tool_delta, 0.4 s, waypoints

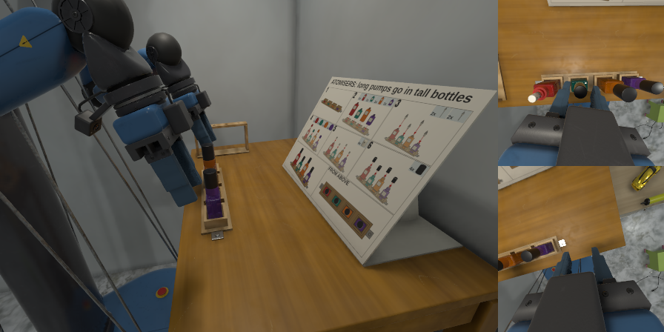R -98 162 306, 30 95 2, 6 0 -100, 41. L -115 177 587, 33 94 -1, -3 0 -100, 41. Base. Camera 315, -2 40 92, 100 5 0

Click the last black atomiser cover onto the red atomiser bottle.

R500500500 L557458495501500497500 B500500500
